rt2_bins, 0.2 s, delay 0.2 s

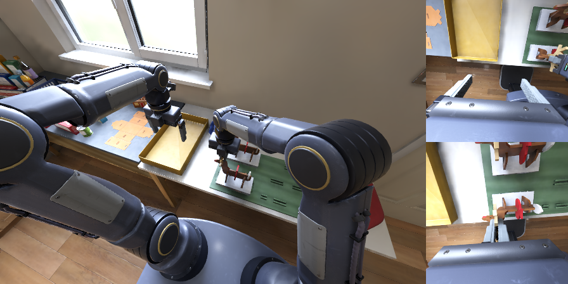R 404 117 194, 0 0 -100, 1 -100 0, 5. L 358 320 315, 0 0 -100, 0 -100 0, 110. Base. Camera 44 29 747, 60 22 -77, 35 -94 0

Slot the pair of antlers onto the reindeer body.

0 128 128 127 128 128 128 255 128 128 128 128 128 128 0 128 128 128
